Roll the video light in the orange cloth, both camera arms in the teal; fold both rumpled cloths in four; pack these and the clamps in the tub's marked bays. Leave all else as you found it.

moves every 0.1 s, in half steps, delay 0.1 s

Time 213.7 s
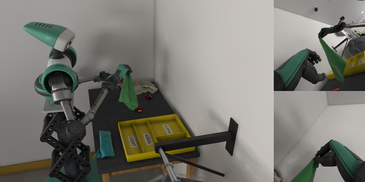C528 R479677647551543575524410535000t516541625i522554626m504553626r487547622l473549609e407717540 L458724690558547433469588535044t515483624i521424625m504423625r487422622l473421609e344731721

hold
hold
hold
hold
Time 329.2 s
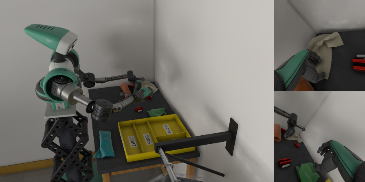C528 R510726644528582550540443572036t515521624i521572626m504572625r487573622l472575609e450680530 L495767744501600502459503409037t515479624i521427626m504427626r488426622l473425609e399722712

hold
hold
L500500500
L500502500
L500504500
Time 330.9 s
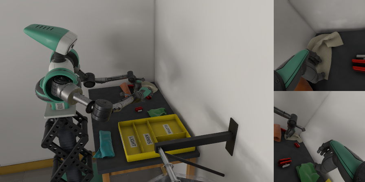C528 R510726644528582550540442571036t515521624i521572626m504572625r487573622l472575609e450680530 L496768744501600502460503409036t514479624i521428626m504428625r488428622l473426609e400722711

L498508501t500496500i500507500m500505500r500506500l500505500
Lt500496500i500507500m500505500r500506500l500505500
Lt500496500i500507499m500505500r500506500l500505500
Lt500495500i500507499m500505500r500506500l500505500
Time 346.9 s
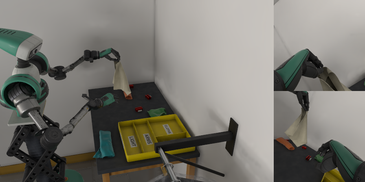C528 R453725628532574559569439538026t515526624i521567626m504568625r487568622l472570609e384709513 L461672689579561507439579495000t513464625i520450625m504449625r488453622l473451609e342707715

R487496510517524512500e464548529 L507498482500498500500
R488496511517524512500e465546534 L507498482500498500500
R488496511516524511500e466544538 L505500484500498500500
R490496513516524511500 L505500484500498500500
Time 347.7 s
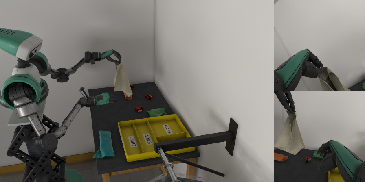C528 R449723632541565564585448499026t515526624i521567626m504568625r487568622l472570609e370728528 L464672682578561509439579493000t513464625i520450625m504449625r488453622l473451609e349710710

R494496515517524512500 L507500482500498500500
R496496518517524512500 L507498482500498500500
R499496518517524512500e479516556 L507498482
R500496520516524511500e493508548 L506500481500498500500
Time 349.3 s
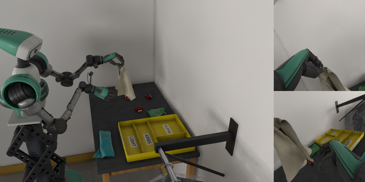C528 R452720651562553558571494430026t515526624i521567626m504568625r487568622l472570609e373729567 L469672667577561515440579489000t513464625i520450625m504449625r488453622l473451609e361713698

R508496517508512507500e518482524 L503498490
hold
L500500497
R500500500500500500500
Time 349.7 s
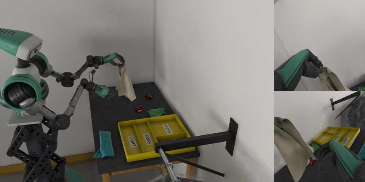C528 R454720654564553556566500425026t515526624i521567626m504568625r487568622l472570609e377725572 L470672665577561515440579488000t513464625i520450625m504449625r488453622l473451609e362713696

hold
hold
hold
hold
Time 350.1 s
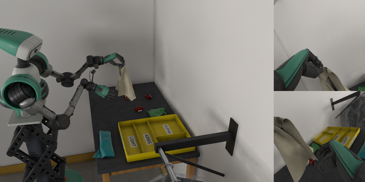C528 R454720654564553556566500425026t515526624i521567626m504568625r487568622l472570609e377725572 L470672665577561515440579488000t513464625i520450625m504449625r488453622l473451609e362713696

hold
hold
hold
hold
hold
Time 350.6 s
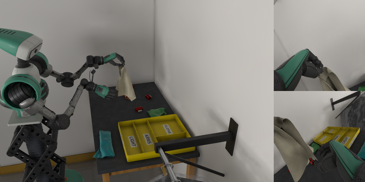C528 R454720654564553556566500425026t515526624i521567626m504568625r487568622l472570609e377725572 L470672665577561515440579488000t513464625i520450625m504449625r488453622l473451609e362713696

hold
hold
R504502502e508496497
R508506504e515492496
R513510508e519488498
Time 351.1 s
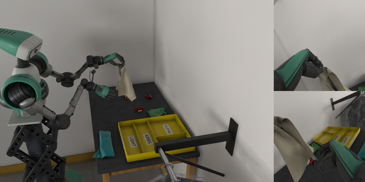C528 R454720654564553556566500425026t515526624i521567626m504568625r487568622l472570609e377725572 L470672665577561515440579488000t513464625i520450625m504449625r488453622l473451609e362713696

R516512508e518488501
R517512510501502502500e518486504
R517514510e518486504
R517512510e518486504
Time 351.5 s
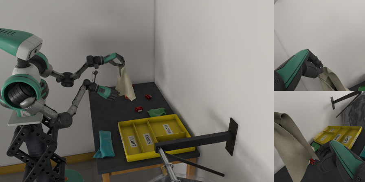C528 R458723656564553555565500424026t515526624i521567626m504568625r487568622l472570609e381722572 L470672665577561515440579488000t513464625i520450625m504449625r488453622l473451609e362713696

R517512510e517486502
R513510508e517486502
R509506506500500500500e513488500
Re509494498
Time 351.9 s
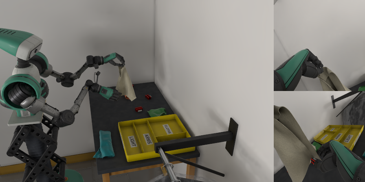C528 R461725657564553555565500424026t515526624i521567626m504568625r487568622l472570609e384719573 L470672665577561515440579488000t513464625i520450625m504449625r488453622l473451609e362713696

hold
R500500500
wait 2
Rt500505500i500494500m500495500r500494500l500495500
R499500498e508494497
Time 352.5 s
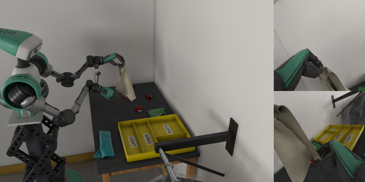C528 R461725658564553555565500424026t515527624i521567626m504567625r487568622l472570609e385719573 L470672665577561515440579488000t513464625i520450625m504449625r488453622l473451609e362713696

Rt500505500i500494500m500495500r500494500l500495500e510492497
Rt500504500i500494500m500495500r500494500l500495500
Rt500504500i500494500m500495500r500494500l500495500
Rt500504500i500494500m500495500r500494500l500494500
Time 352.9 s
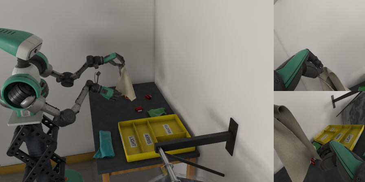C528 R461725657565553555565500424012t515533624i521559626m504560625r487559622l472562609e386718572 L470672665577561515440579488000t513464625i520450625m504449625r488453622l473451609e362713696

R500500500t500505500i500493500m500495500r500494500l500494500
Rt500505500m500495500r500494499l500494500
Rt500505500i500493499m500495500r500494499l501494500
Rt500505500i500494498m500495500r500494500l501494500
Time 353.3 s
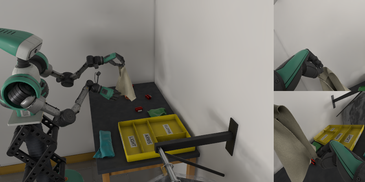C528 R461725657564553555565500424000t515538625i521552626m504554625r487552622l472555609e386718572 L470672665577561515440579488000t513464625i520450625m504449625r488453622l473451609e362713696

Rt500507500m500494500l500495500
Rt500508499m500494499
Rt500510497i499494498m501498499
Rt501517493i498490496m501496497
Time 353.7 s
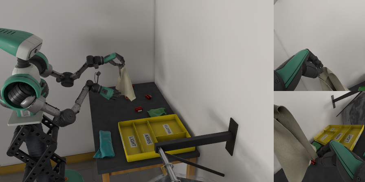C528 R461725657564553555565500424000t515539626i522552626m503549626r487547622l472549609e386718572 L470672665577561515440579488000t513464625i520450625m504449625r488453622l473451609e362713696

Rt502524490i498486494m501494496
hold
hold
Rm501494497
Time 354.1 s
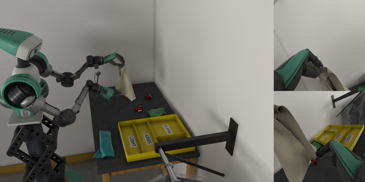C528 R461725657564553555565500424000t515541625i524550626m504550625r487547622l472549609e386718572 L470672665577561515440579488000t513464625i520450625m504449625r488453622l473451609e362713696

R500500500500502500500
Ri495488495
hold
hold
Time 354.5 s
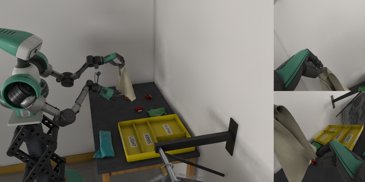C528 R461726657565553555564500423000t515541625i522551626m504549625r487547622l472549609e386718572 L470672665577561515440579488000t513464625i520450625m504449625r488453622l473451609e362713696

Ri499486495
hold
hold
Ri496488495
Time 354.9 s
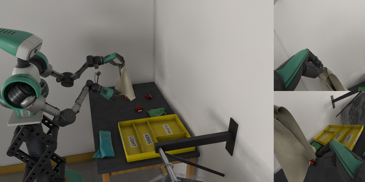C528 R461726657565553555564500423000t516541625i524549625m504549625r487547622l472549609e386718572 L470672665577561515440579488000t513464625i520450625m504449625r488453622l473451609e362713696

hold
hold
hold
hold
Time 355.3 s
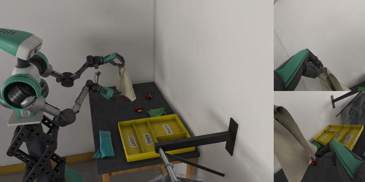C528 R461726657565553555564500423000t515541625i523550625m504549625r487547622l472549609e386718572 L470672665577561515440579488000t513464625i520450625m504449625r488453622l473451609e362713696

hold
hold
hold
hold
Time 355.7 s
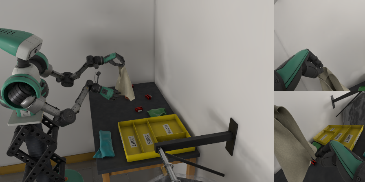C528 R461726657565553555564500423000t515541625i523550625m504549625r487547622l472549609e386718572 L470672665577561515440579488000t513464625i520450625m504449625r488453622l473451609e362713696

hold
hold
hold
hold
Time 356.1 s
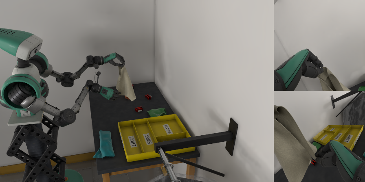C528 R461726657565553555564500423000t515541625i523550625m504549625r487547622l472549609e386718572 L470672665577561515440579488000t513464625i520450625m504449625r488453622l473451609e362713696

hold
hold
hold
hold
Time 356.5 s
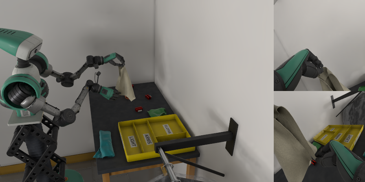C528 R461726657565553555564500423000t515541625i523550625m504549625r487547622l472549609e386718572 L470672665577561515440579488000t513464625i520450625m504449625r488453622l473451609e362713696

hold
R500494493494496499500e510496487 L498496504500502500500
R502490486488492497500e522492476 L496494511500504503500
R503484478482488496500e531484464 L493492518500506503500
R504482475479486498500e528486461 L493492520501508504500
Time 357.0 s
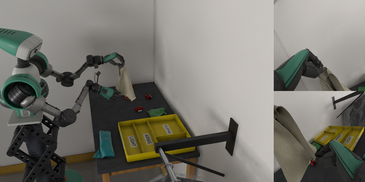C528 R461725656564554554566497425000t515541625i523550625m504549625r487547622l472549609e388717570 L470672666577562514439578489000t513464625i520450625m504449625r488453622l473451609e362712697

R502478473478484497500e524486462 L491490522501510504500
R501480474476484498500 L487492520501510504500
R500478477476486495500 L486492521500510503500
R500478477478486497500 L486496521499510506500
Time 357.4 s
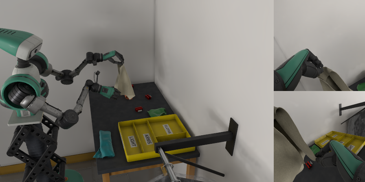C528 R462721651560562552573484434000t514541625i523550625m504549625r487547622l472549609e393714562 L468670670576564510436577493000t513464625i520450625m504449625r488453622l473451609e359710702

R499478478478484497500 L487498522499508506500
R499476478478484497500 L484498522501508504500
R496476481476486495500 L481500522501510504500
R491474482476486495500 L478500521501510504500
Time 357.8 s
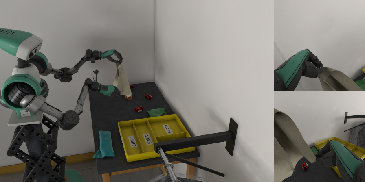C528 R462717646556568547579473446000t514541625i523550625m504549625r487547622l472549609e396712556 L465670674574567505433574497000t513464625i520450625m504449625r488453622l473451609e355708708

R490472483475484496500 L476502521500510503500
R488472484476484498500 L474504519500510503500
R488472484478486497500 L473504518501510504500
R487474482478486497500 L473506518499508506500
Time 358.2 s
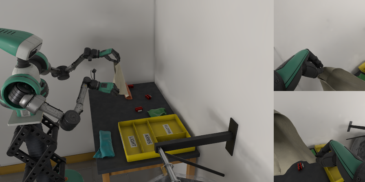C528 R460712643553574542583464458000t514541625i523550625m504550625r487547622l472549609e399709551 L461671678573568501432573502000t513464625i520450625m504449626r488453622l473451609e349705713

R486476485478484497500 L473506518499508506500
R488476487478484497500 L474508515501510504500
R488478487476486495500 L474512515501510504500
R488478487476486495500 L474516515501510504500e456480525
